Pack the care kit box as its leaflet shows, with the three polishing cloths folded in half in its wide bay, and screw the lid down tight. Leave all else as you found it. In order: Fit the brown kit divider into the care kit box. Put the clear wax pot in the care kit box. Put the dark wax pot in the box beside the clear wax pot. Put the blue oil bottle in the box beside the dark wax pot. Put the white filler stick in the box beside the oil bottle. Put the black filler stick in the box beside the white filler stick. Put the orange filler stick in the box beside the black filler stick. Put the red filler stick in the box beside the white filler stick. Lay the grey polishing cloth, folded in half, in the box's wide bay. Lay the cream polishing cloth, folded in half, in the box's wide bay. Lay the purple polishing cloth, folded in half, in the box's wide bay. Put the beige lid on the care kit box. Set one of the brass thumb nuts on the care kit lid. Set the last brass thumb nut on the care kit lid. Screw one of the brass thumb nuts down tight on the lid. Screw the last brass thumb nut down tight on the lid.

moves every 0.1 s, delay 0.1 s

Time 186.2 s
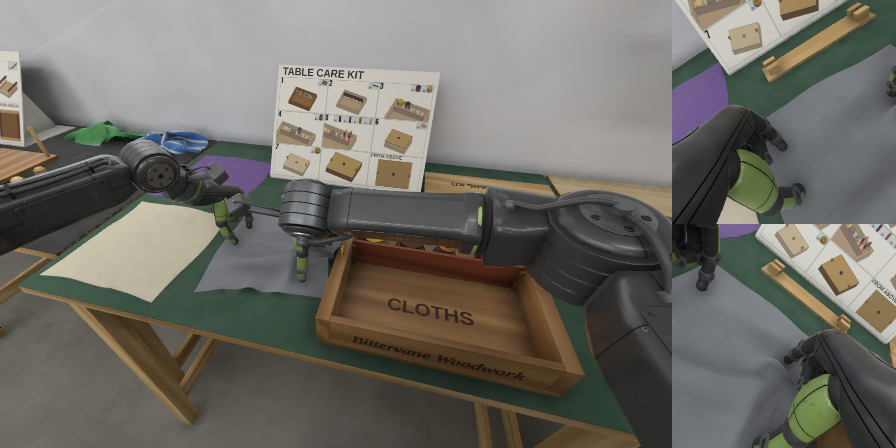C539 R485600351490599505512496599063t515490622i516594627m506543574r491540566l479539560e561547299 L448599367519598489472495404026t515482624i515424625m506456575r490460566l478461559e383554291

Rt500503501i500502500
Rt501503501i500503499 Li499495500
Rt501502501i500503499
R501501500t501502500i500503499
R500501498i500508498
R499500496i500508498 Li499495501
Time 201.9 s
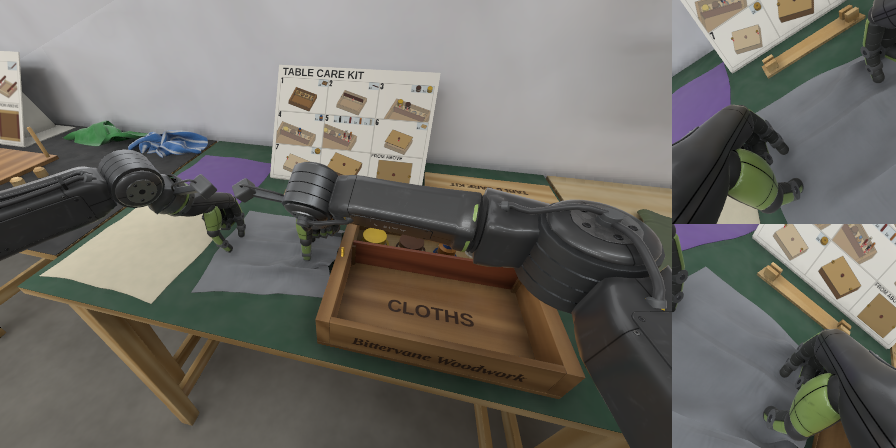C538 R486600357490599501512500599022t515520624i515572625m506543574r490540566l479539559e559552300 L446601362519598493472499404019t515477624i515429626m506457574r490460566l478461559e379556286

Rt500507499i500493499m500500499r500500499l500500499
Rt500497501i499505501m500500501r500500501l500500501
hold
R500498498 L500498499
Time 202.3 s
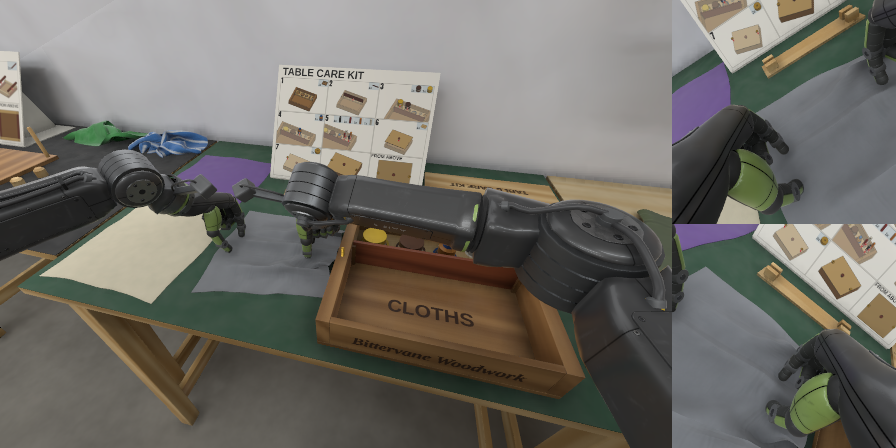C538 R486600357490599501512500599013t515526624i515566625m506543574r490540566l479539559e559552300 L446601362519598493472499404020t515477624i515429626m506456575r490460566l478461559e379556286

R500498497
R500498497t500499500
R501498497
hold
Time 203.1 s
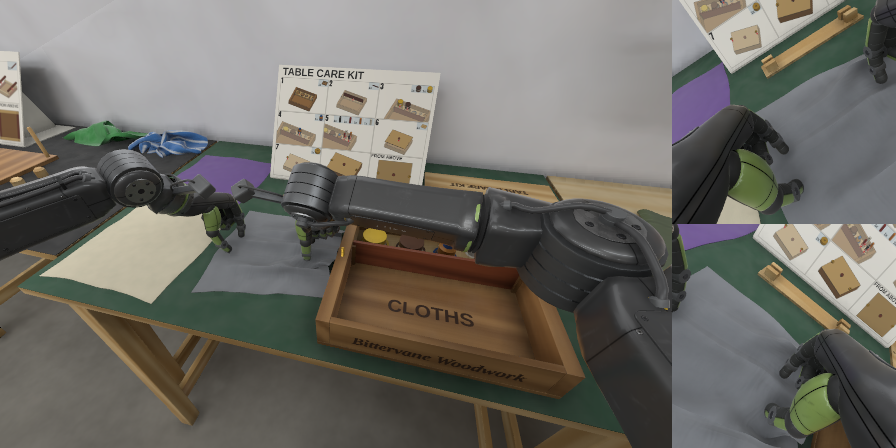C538 R486600356489599501513500599019t515523624i515571625m506543575r490540566l479539560e560552300 L446601361519598493471499404020t515477624i515429626m506456575r490460566l478461559e378556285

R500500498
R501501498 L501500499
hold
R501500499
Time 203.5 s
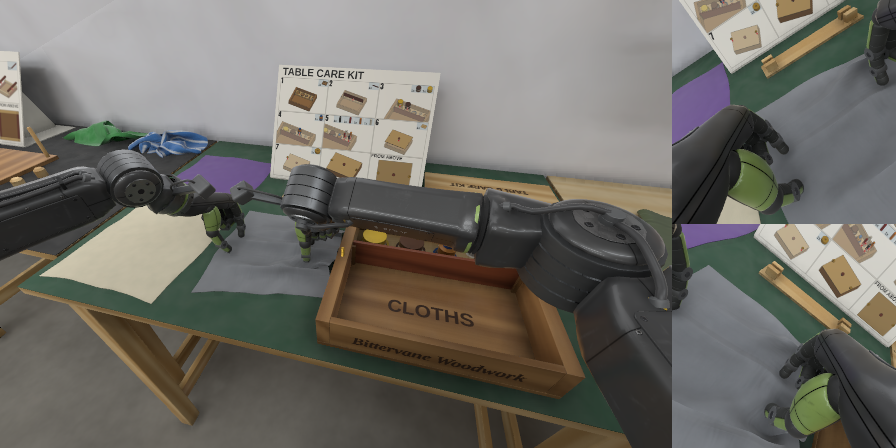C538 R486600355490599501513500599019t515523624i515571625m506543575r490540566l479539560e560552300 L446601361519598493471499404020t515477624i515429626m506456575r490460566l478461559e378556285

hold
hold
L500499499
hold
R500499499
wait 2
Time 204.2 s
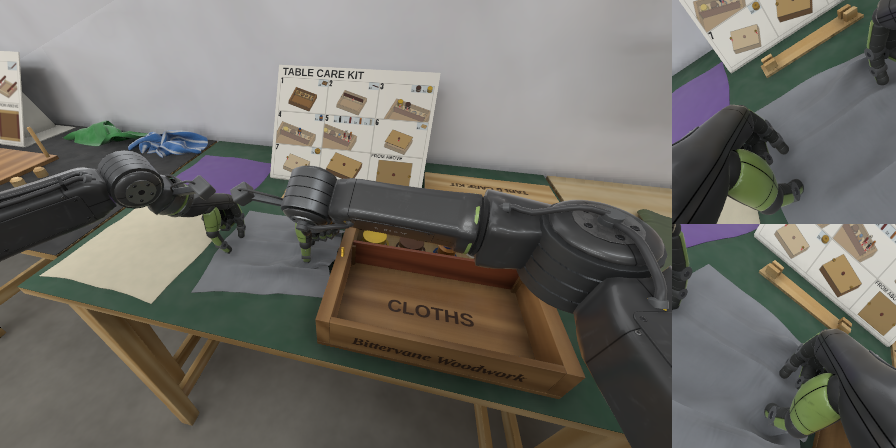C538 R486601355490599501513500599019t515523624i515571625m506543575r490540566l479539560e560552300 L446601361519598493471499404020t515477624i515429626m506456575r490460566l478461559e378556285

R501500499 L501499499
R501501499 L501501499
R501502499 L502502499
R500502499 L502501499
R500502499 L502501498
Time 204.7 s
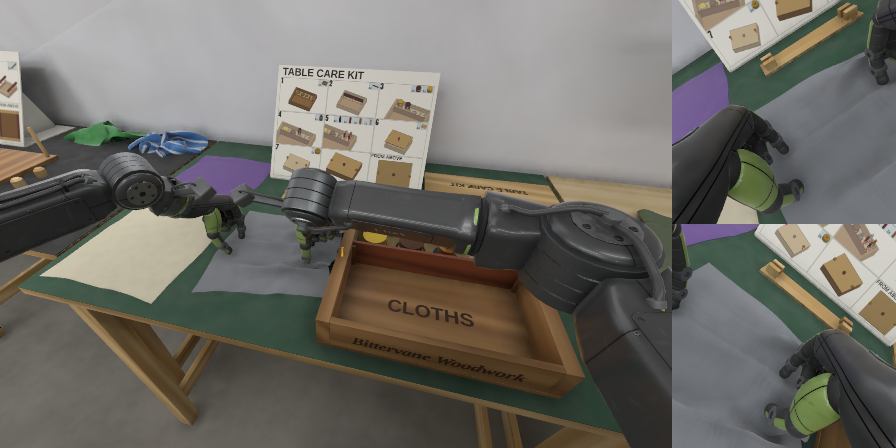C538 R486602355490599501512500599019t515523624i515571625m506543575r490540566l479539560e560553300 L446602361519598493471499404020t515477624i515429626m506456575r490460566l478461559e378556286

R500502498 L501502498
L501502499
hold
R500503499
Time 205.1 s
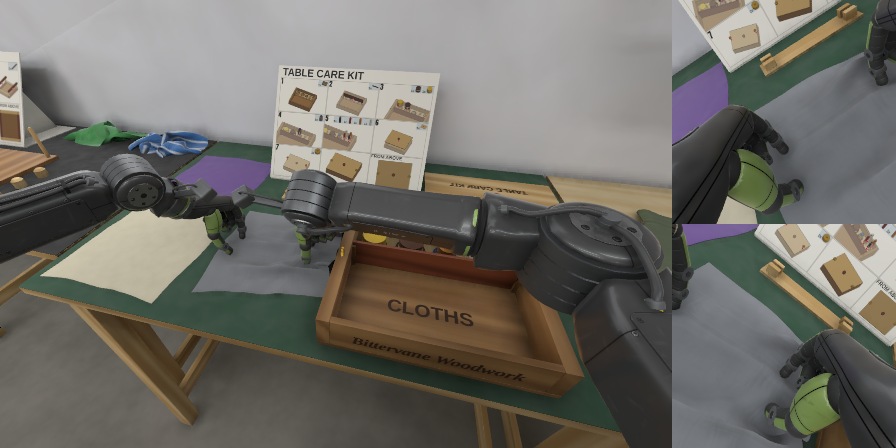C538 R485602356489599502513500599019t515523624i515571625m506543575r490540566l479539560e560553301 L446602362519598494471500404020t515477624i515429625m506456575r490460566l478461559e378557286

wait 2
R500502499t500504500i500491500 Lt500495500i500505500
hold
Rt500505500i500495500 Li500506500
Rt500504500i501500499 Lt500495500i500507500
Rt500504500 L501502498t500495500i501507500
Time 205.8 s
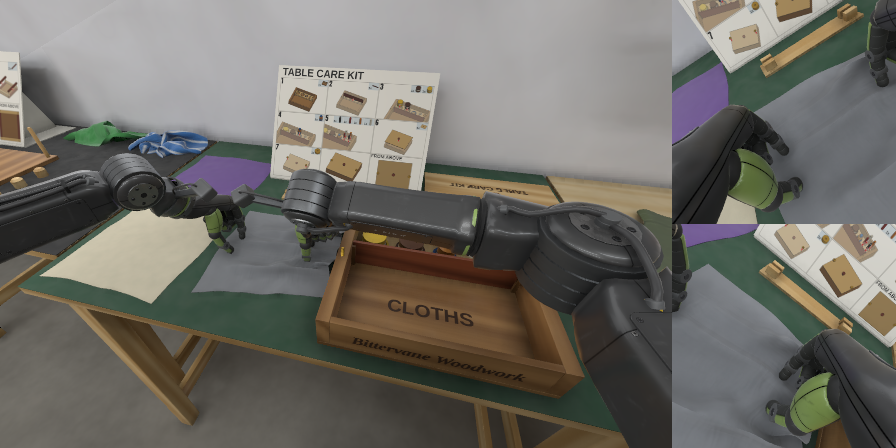C538 R485602356489599502513499599014t515527624i514569626m506543575r490540566l479539560e559553301 L446602362520598494471500404016t515474624i515431626m506457574r490460566l478461559e378557286

R500502497t500504500 Lt500496500i501505499
Rt500502500 Lt500497499i501508498
Rt501510497i501489498m500500498r500500499l500500499 L501502497499500500500t501485496i503521494m500500498r500500498l500500499
Rt502523492i503476493m500500497r500500497l501500497 Lt503475491i505530489m500500497r500500497l501500497
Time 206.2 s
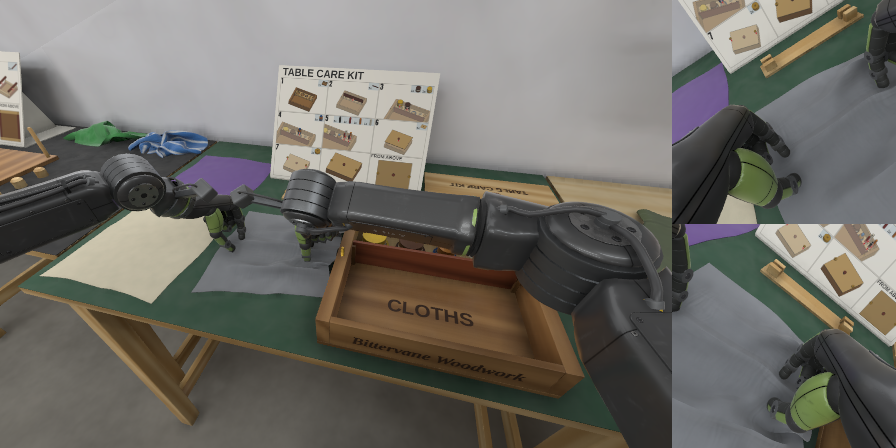C538 R485602355489599501512500599012t515530624i515569625m506543575r490540566l479539560e559553301 L446602362520598494471500404009t515470624i515435626m506457574r490460566l478461559e378557286

Rt504534485i505466486m500500497 L500501499t503475490i504525489m500500497
Rm500500497r500500497 Lt499508503i498489504m500500501r500500501l500500501
R501499499t503521490i504479490m500500497r500500497l501500497 L501500499t499510503l500500502
Ri503480491m500500497 L501499499t499511504i498489504
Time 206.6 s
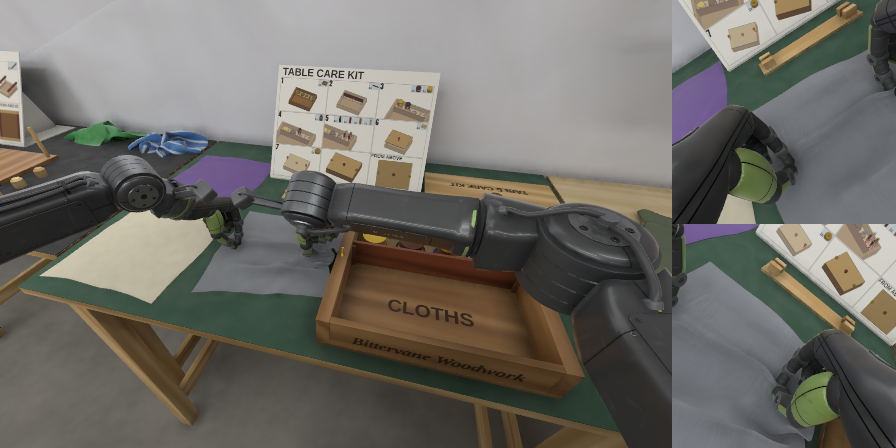C538 R485602355490599501512500599000t516542621i518556622m506543571r490540563l479539557e559553300 L446602361520598493471499404000t516460622i517447623m506457573r490460565l479461558e378557286

Ri504479490m500500497r500500497 L500499498t499512503i499494501m500500501l500500501
Rt503522490i504478489m500500497r500500497l500500498 Lt499511503i499494501
Ri504477489m500500497l500500498 Lt499509502
Rm500500497r500501497l500500498 Li499499500
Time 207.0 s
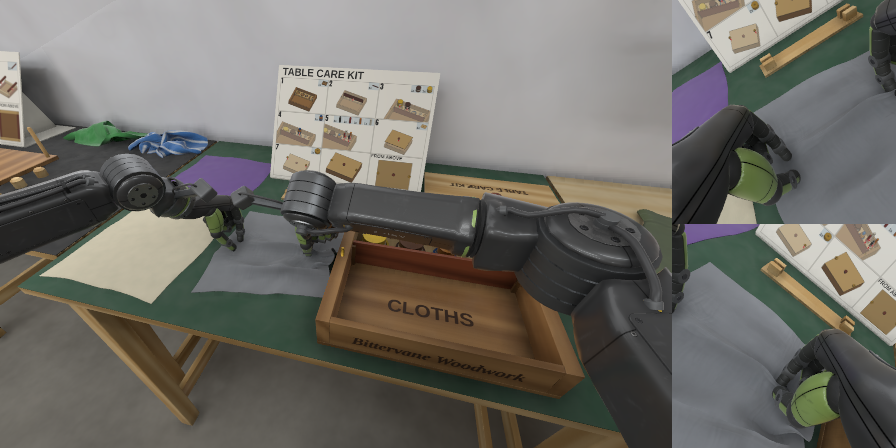C538 R485602355489599501512500599000t515543621i517556623m506544567r490540560l479539554e559553300 L446602362520598494471500404004t516467625i516439625m506456574r490460566l478461559e378557286

Rt502520491i503479490m500500497l500501498 Lt499508501
Rt501513495i501485494r500501498
Rt500506498i500492497m500501498r500501498
R500500499t500502500i500496499l500501499
Rt500500501i500498500r499502499 L500499498t498506500
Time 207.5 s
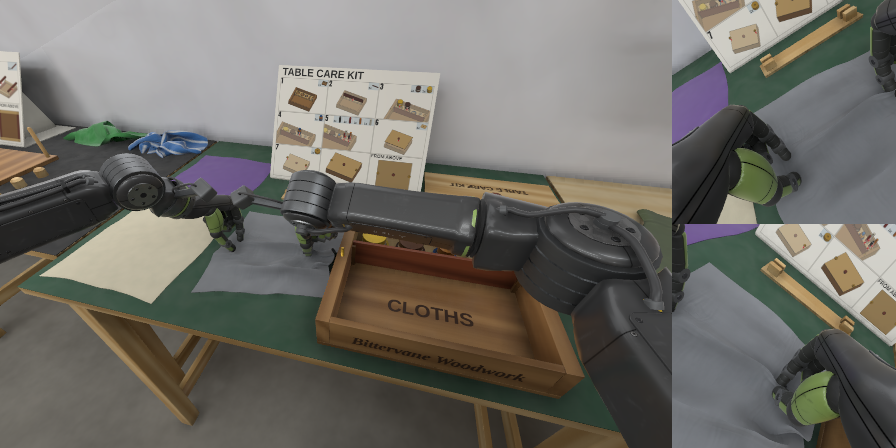C538 R485602355489599501512500599000t515543622i516556623m507544564r490541557l479540552e559553300 L446602362520598494471499404007t516469625i515438625m506456574r490460566l478461559e378557286

Rt500498501i500500501m500500501r499502500l500501500 L500498498
Rt500498501i499501501m500500502r500501502l500500502
Rt500498501m500499504r500500503l501499503 L501497499t499501500
Rt500498501i499502501m500499504r500499504l501499503 Lt500499500
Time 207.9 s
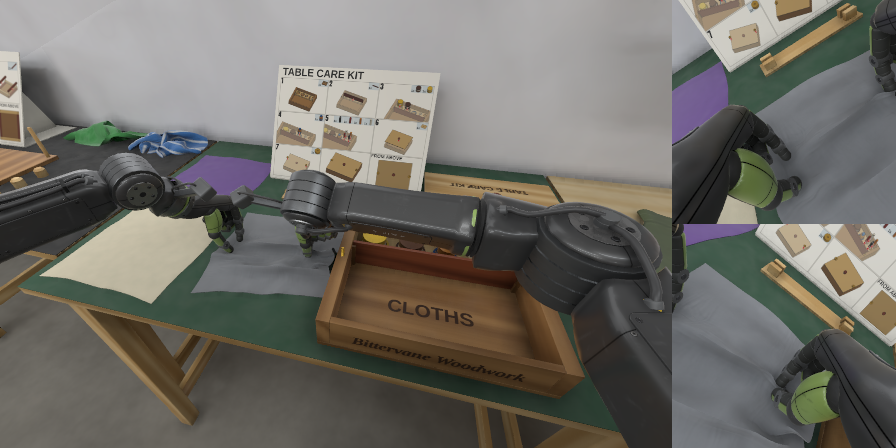C538 R485602355490599501513500599000t515540623i516556624m507544564r490542557l478541552e559553300 L446602361520598493471499404011t514474625i515438625m506456574r490460566l478461559e378557286

Rm500499504r500499504l501499503 Lt500496500
Rm500500504l500499503 Lt501495500
Rr500499503 Lt501495500
Rt500498501i500503501m500500503l500500502 Lt501503500i500494500
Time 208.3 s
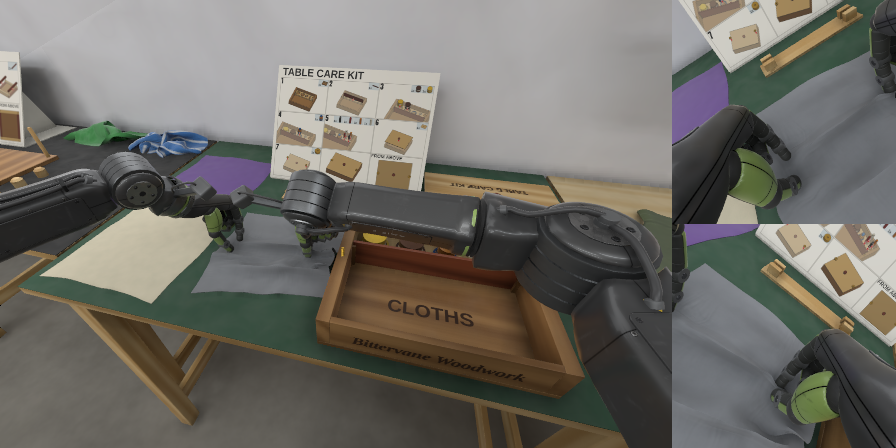C538 R485602355489599501512500599000t515540623i516556624m507543569r490541561l479540556e559553300 L446601361520598493471499404009t514471625i515438625m506456574r490460566l478461559e378556286

Lt501516500i500483500
Rm500500502r500500501
Rr500500501l501500501
Lt499507499
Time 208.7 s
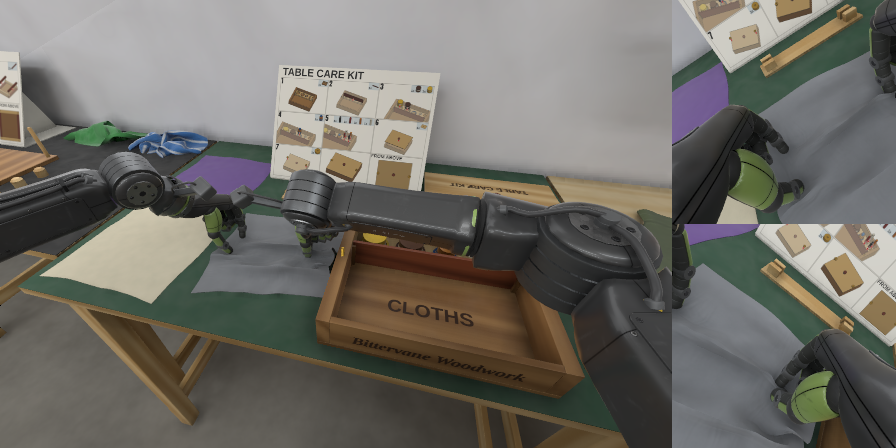C538 R485602355489599501513500599000t515540623i516556625m507543572r490541563l478540557e559553300 L446601361520598493471499404024t516480625i515425625m506456574r490460566l478461559e378556286

Rr500500501 Lt499505499
Li500499500
hold
Rm500500501 Lt500499500
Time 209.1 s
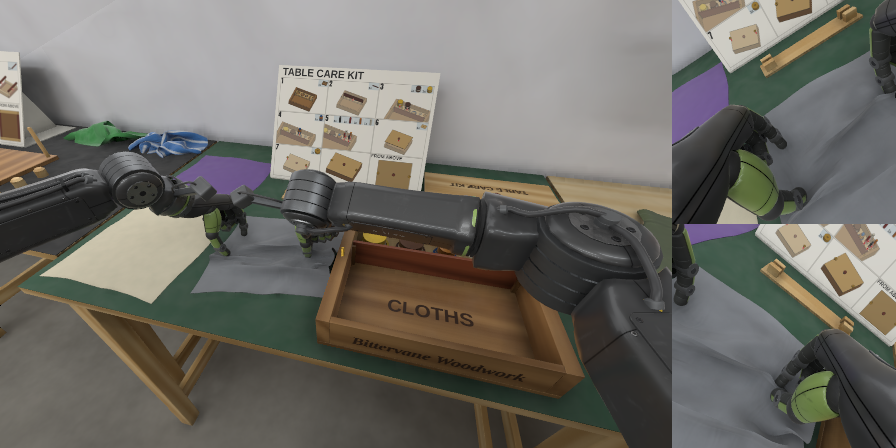C538 R485602355489599501513500599000t515540624i517556625m507543572r490541564l479539558e559553301 L446601361520598493471499404033t515487624i515421625m506456574r490460566l478461559e378556286

hold
hold
L500498499
hold
hold
hold
L500498499
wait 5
L501501499
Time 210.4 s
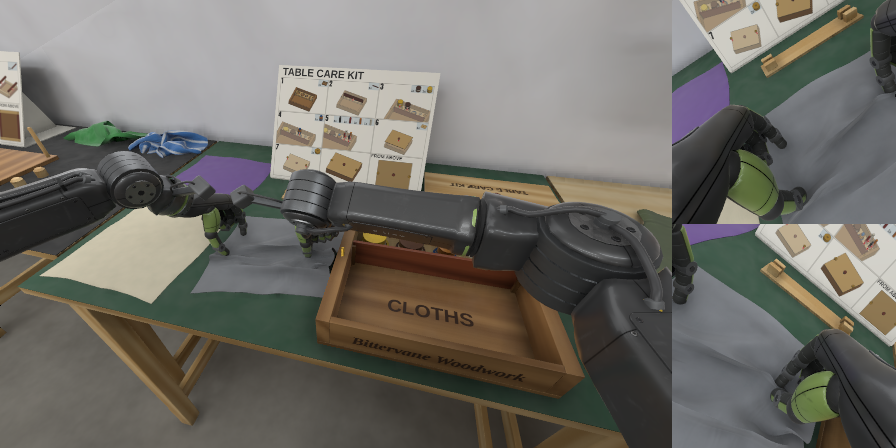C538 R485602355489599501513500599000t515540624i517556625m507543573r490541565l479539558e559553301 L446601361520598493471499404032t515486624i515421625m506456574r490460566l478461559e378556285

L501502499
L502502499
L502502499t500500501
L501503498
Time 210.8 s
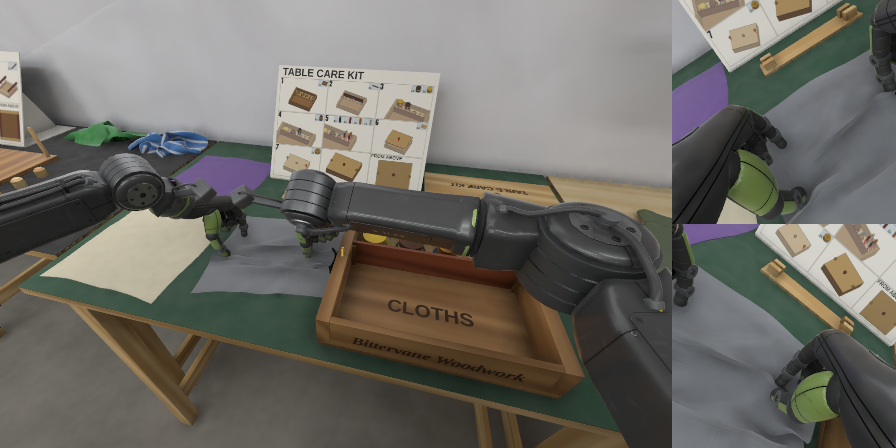C538 R485602355489599501513500599000t515540624i517556625m507543573r490541565l479539558e559553301 L446602361520598493471499404032t515485624i515421625m506456574r490460566l478461559e378557286

L501503498
Lt499501500
L501503499
hold
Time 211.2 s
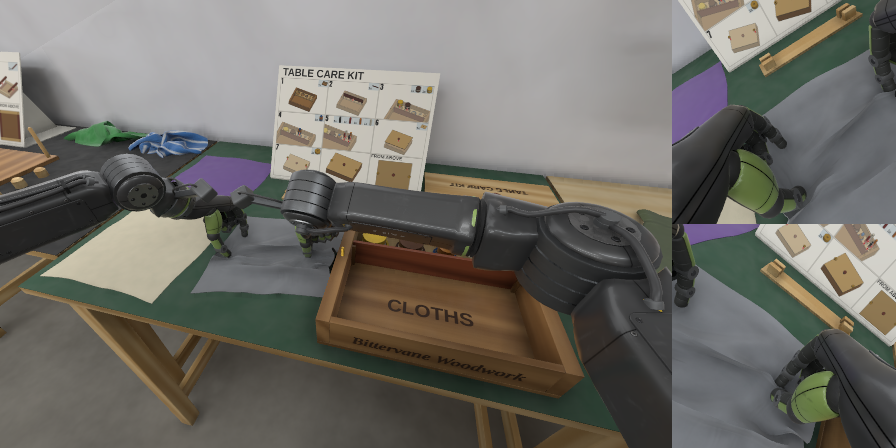C538 R485602356489599501513500599000t515540624i517556625m507543573r490541565l479539558e559553301 L446602361520598493471499404031t515485624i515421625m506456574r490460566l478461559e378557286

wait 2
Lt500502500
Lt499502500
L500502499
hold
Li499500500
hold
L501503498t499502501
hold
L500503498499499500500i500499501
Li501499500
Lt500503500
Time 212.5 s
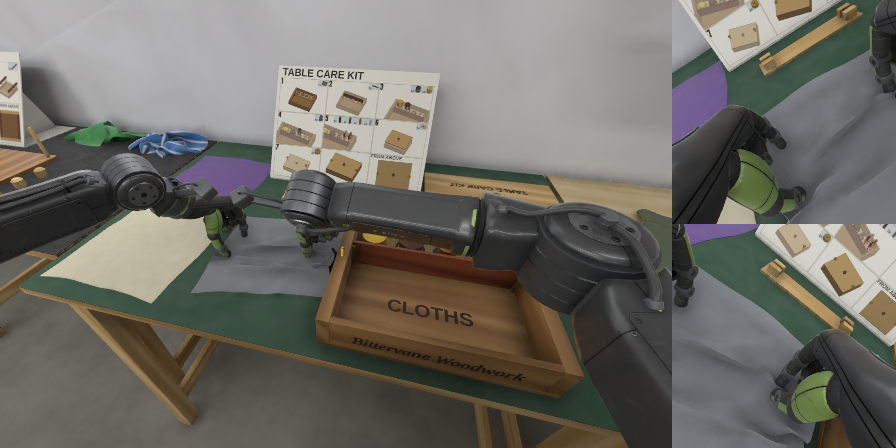C538 R485602356489599501513500599000t515540624i517556625m507543573r490541565l479539558e559553301 L446602361520598493472499404031t514485625i515421626m506456574r490460566l478461559e378557286

L500503499
L501502500
L501502502
L501502504
L502502506
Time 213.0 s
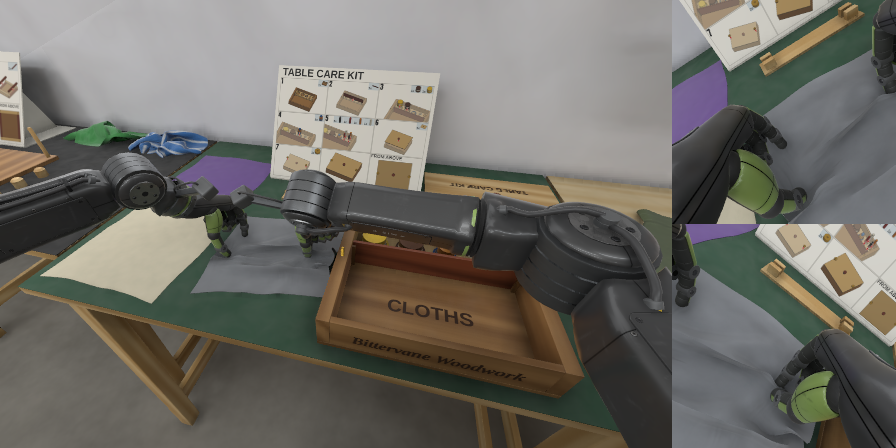C538 R485602356489599501513500599000t515540624i517556625m507543573r490541565l479539558e559553301 L446602362520598492472498404033t515487625i516422625m506456574r490460566l478461559e379557287

L502501507i499498501
L502501507t500499500i499499501
L501501507t500494499i500503500m500500499r500500499
L501502506t500488499i500507499m500500497r500500497l501500497
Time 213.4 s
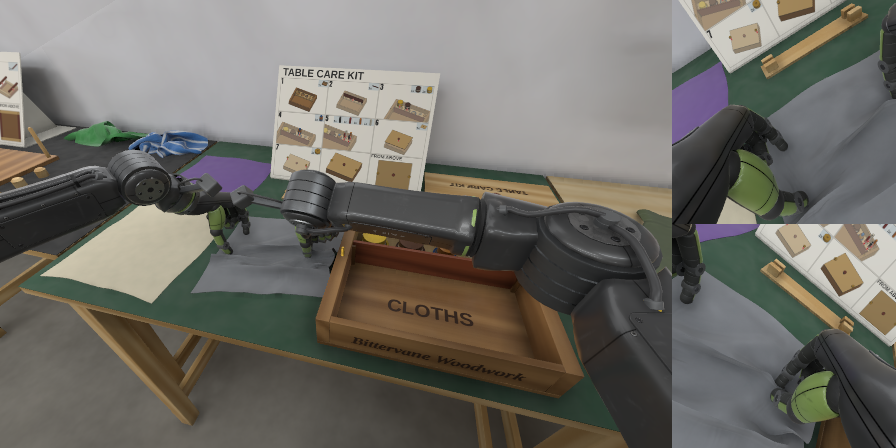C538 R485602356490599501513500599000t515540624i516557625m507543573r490541565l479539558e559553301 L447602365520598492472498404034t515490625i516426625m506456574r490460566l478461559e380557289

L501502505t500491499i500504499
L501501503i500501500m500500497r500500497
L501501502m500500497r500500497l500500498
Lt499495500i499498501r500499498l500499499
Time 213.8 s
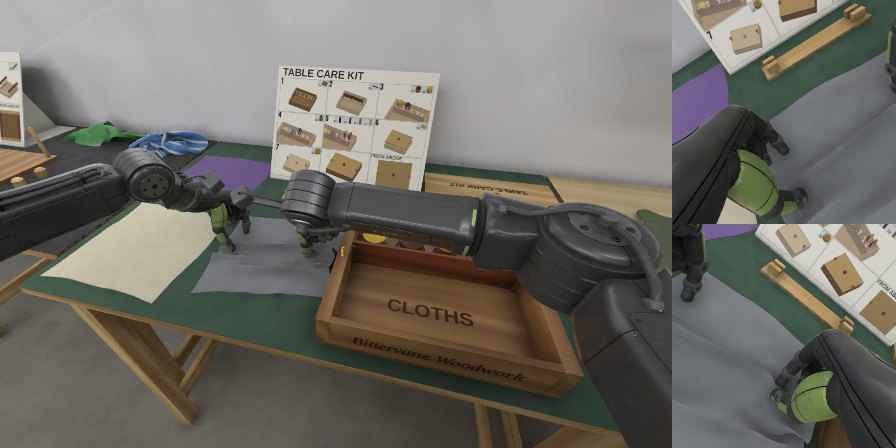C538 R485602356489599501513500599000t515540624i516557625m507543573r490541565l479539558e559553301 L447602367520598492472498404027t516486624i516431624m506456571r490460563l479461557e381557290

Lm500500499r500499499
Lm500500501r500499501l500500501
L500500500m500500502r500500502
L500499500l500501502
L500496500i500498500m500500502r500501502
L500493500t500497500m500500502
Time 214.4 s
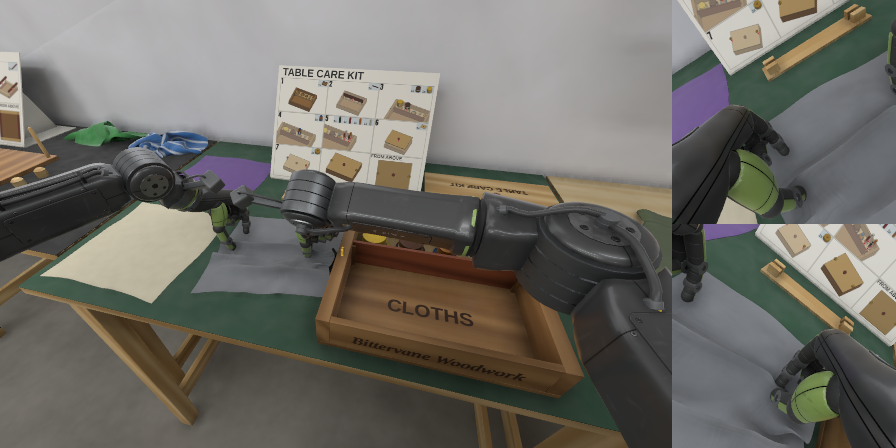C538 R485602356489599501513500599000t515540624i517557625m507543573r490541565l479539558e559553301 L447602367520598492472498404025t515484624i516431625m506457570r490459563l479460557e381557290

L501491500
L501491500t500504500i499491500m500500502r500500502l500500502
L501493499m500500502
hold
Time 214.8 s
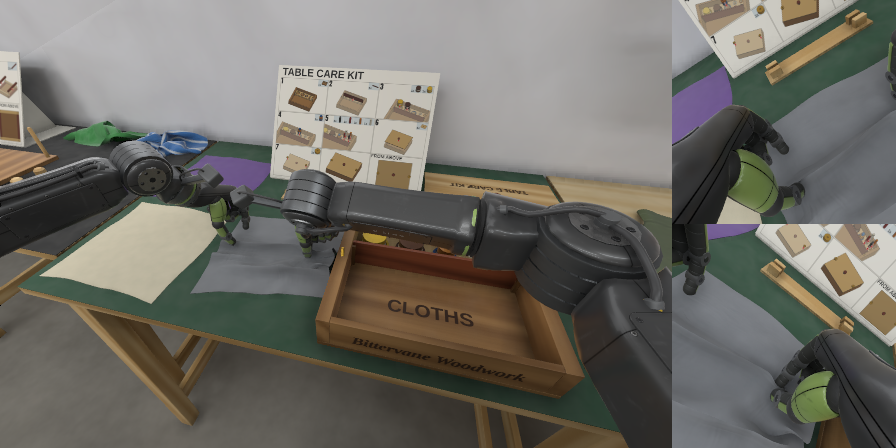C538 R485602355489599501512500599000t515540624i517556625m507543573r490541565l479539558e559553301 L447599367520598493472498404024t515482624i515428625m506457572r491460564l479461558e381556290

L501498499
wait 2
R501501499t500497501l500500501
R501500499t500492501i499507501r500500501 L500499499
R501499499t500485501i499512501m500500501
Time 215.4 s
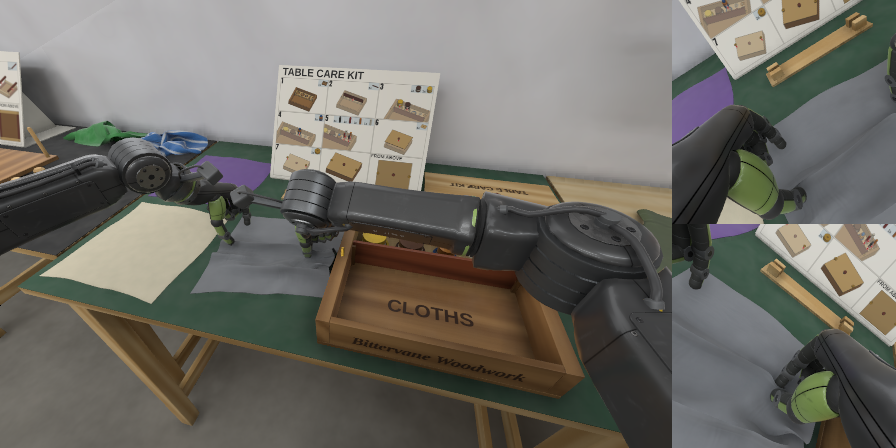C538 R485602355489599501513500599000t515540624i517557625m507543573r490541565l479539559e559553300 L447598367520598493472498404032t515486624i515421625m506457574r490460566l478461559e381556290

R501498499t500483501i499514501
R501497499t500485500i499512500r500500501
R500496499t500489500i499509500
Rt499497500i499503500
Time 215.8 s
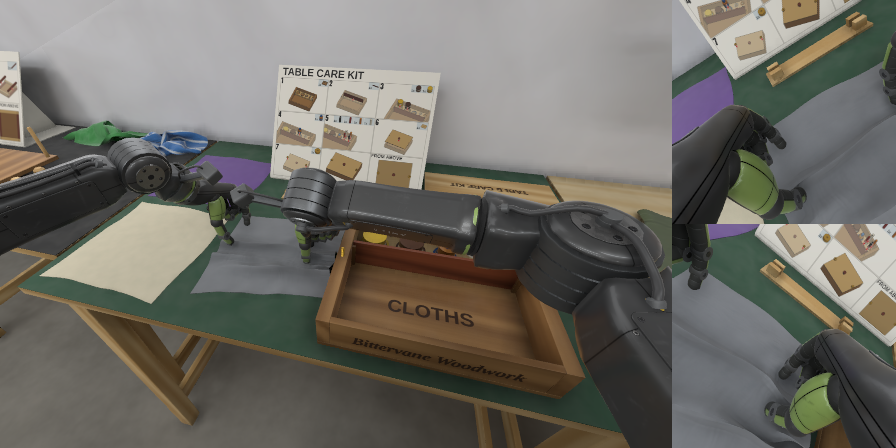C538 R485601355490599501513500599019t515523624i515571625m507543574r490541566l479539559e560553300 L447598367520598493472498404032t515486624i515421625m506457574r490460566l478461559e381556290

Rt500501500i499500500
Ri500498500
Rt500502500
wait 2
R501497499 L501496498t500494500i500505500
R501494499 L501494497
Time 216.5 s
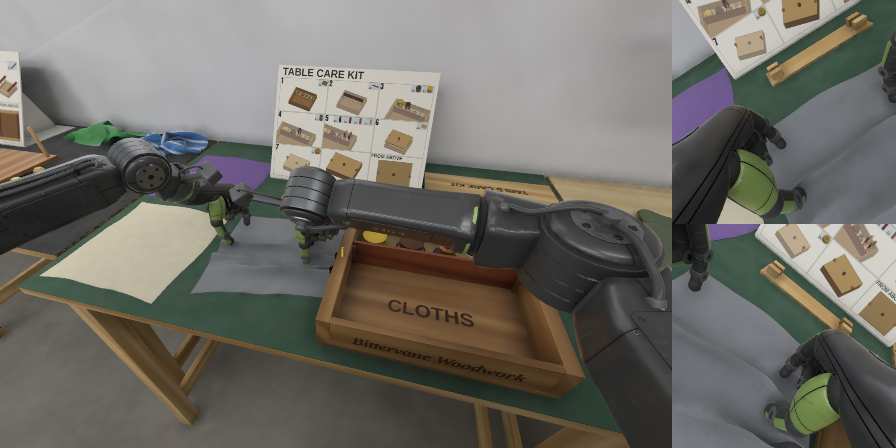C538 R485601355490599501512500599020t515523624i515571625m507543574r490541566l479539559e559552300 L447598367520598493472498404032t515486624i515421625m506457574r490460566l478461559e381556290

R501490499 L500490495i500505500
R501488498499500500500 L500488492t500496500i500504500
R501486496 L499489488i501503500
R500486493 L498493484499500501500t501486497i502513497m500500498r500500498l501500498
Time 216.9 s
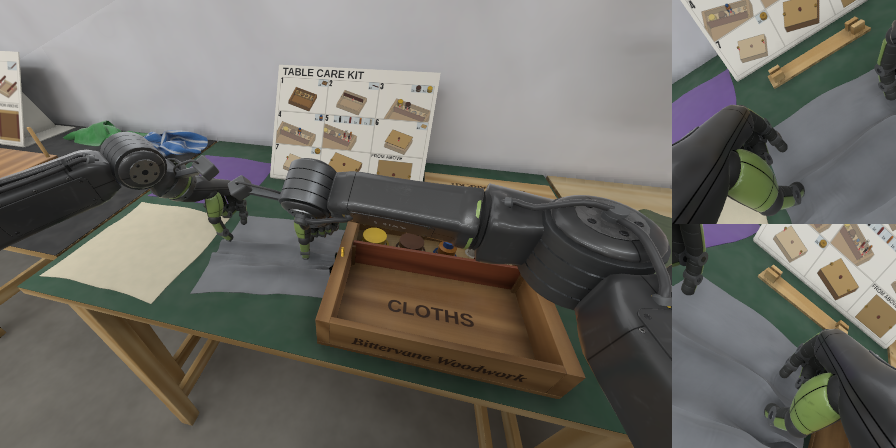C538 R485598355489599500512501599020t515523624i515571625m507543574r490541566l479539559e559550300 L447595365520598493472498404023t515480624i515426625m506457574r490460566l478461559e380555289

R498490489 L497496481t500496499i500505499m500499500r499500500l501500500
R497494486499500501500 L497498481t501487497i501513497m500500498r500500498l500500498
R497497484 L496498481t500506502i499494502m500500502r500500501l500500501
R497498483499500500500 L496499481499501500500r500500501
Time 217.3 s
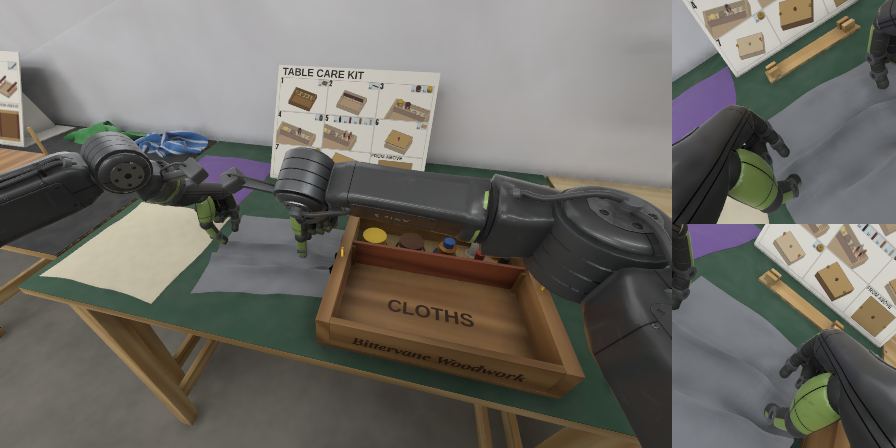C538 R484594351489599499512502599020t515523624i515571625m507543574r490541566l479539559e560548300 L445594357519598492472498404011t515471623i516435624m506456573r490460565l479461559e377555284

R498499483499500500500 L497499481m500500502
R498499484 L497499481499500500500
R497499484499500500500 L496499480
R497499483 L496499480499500501500
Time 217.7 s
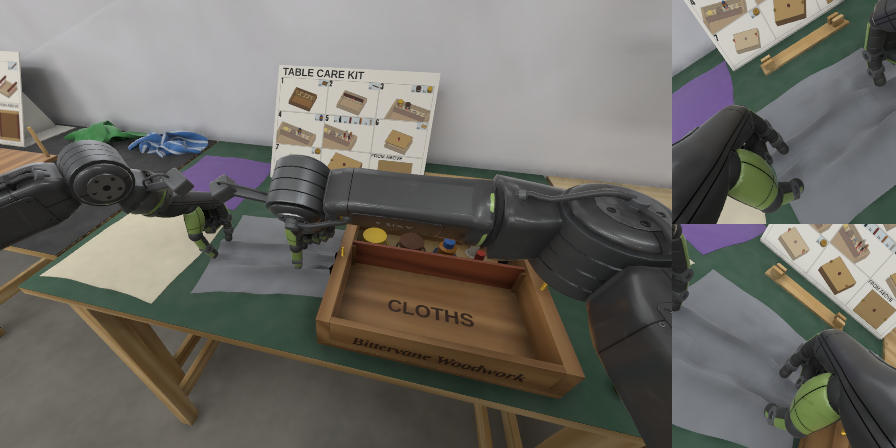C538 R483593344489599498512503599020t515523624i515571625m507543574r490541566l479539559e561547300 L444594349519598491472497404019t515477625i515429625m506457574r490460566l479461559e374556277

R497499483499500500500 L497498480
R497499484499500501500 L497498481499500500500
R497499483 L497499481
R497500483499500500500 L496499481
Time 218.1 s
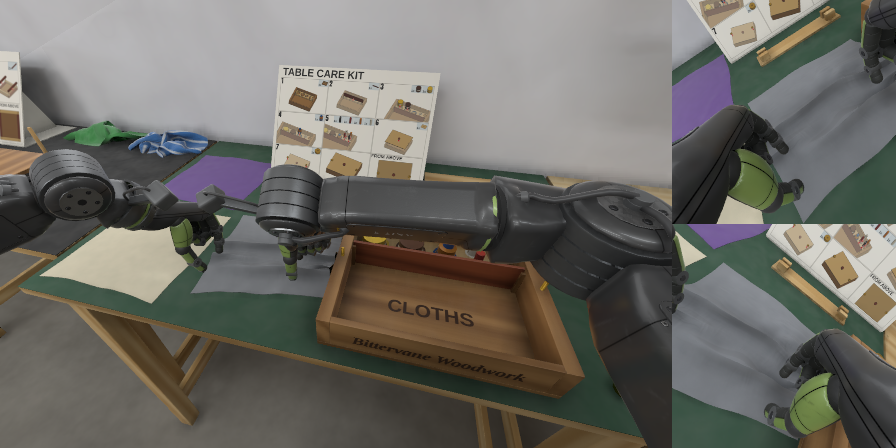C538 R481593337488599497513504599020t515523624i515571625m507543574r490541566l479539559e560547300 L442594341519598490472495404019t515477625i515429625m506457574r490460566l479461559e372557271

R497502484 L496500481
R498505486499500500500 L497503482499500500500
R499508490 L498507486
R499510493 L499511491
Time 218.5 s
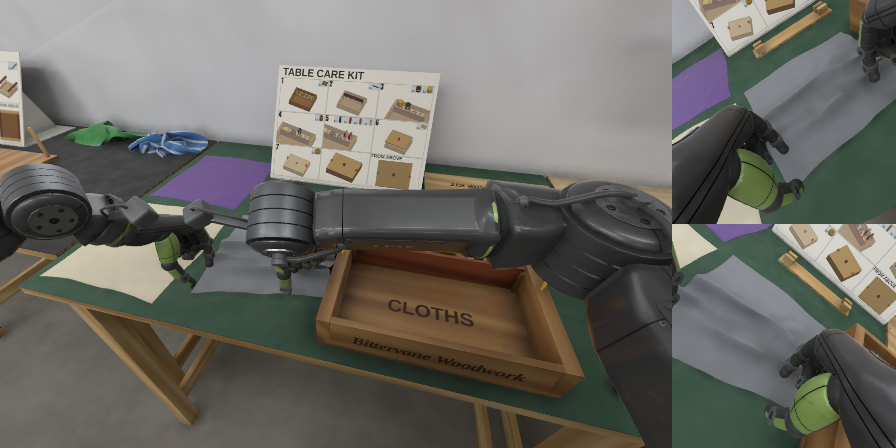C538 R480595331488599496513506599020t515523624i515571625m507543574r490541566l479539559e560547300 L440594333519598489472495404019t515477625i515429625m506457574r490460566l479461559e370557263

R499511495 L499511494
R500509497 L500509496
R501505498 L500506497
R501503499 L500504498
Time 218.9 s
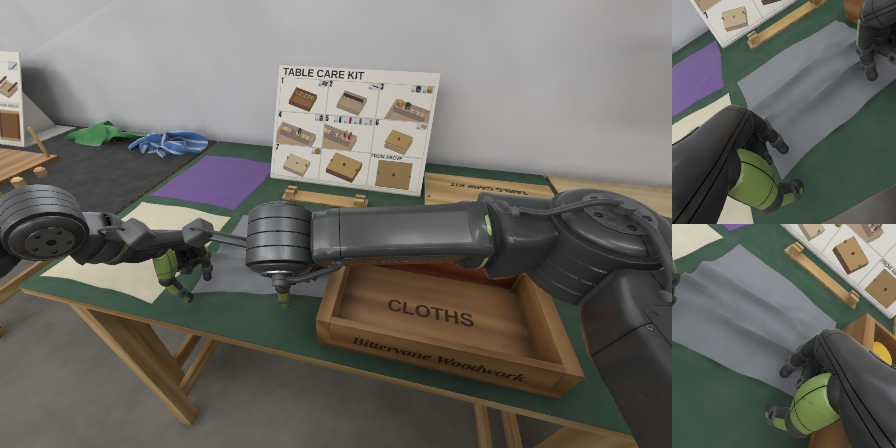C538 R479600328488599495513506599020t515523624i515571625m507543574r490541566l479539559e559549300 L439599330519598489472494404019t515477625i515429625m506457574r490460566l479461559e369558260

L501502499
hold
hold
hold
